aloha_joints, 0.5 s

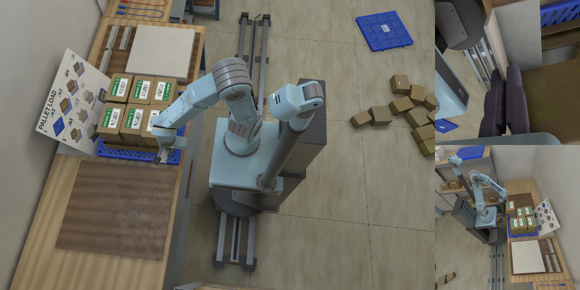R joints -65 10 -45 138 2 36 92, 356 128 244, 8 1 -100, 100 0 8, 2. Torso joints 591. Base. Camera 109 576 1391, 4 -39 -92, -99 -12 0
[-1.138, 0.178, -0.785, 2.405, 0.040, 0.625, 1.609, 0.03, 0.591, 0.000, 0.000, 0.000]

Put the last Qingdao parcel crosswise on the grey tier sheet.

[-1.144, 0.178, -0.788, 2.404, 0.031, 0.624, 1.620, 0.00, 0.591, 0.000, -0.021, 0.000]
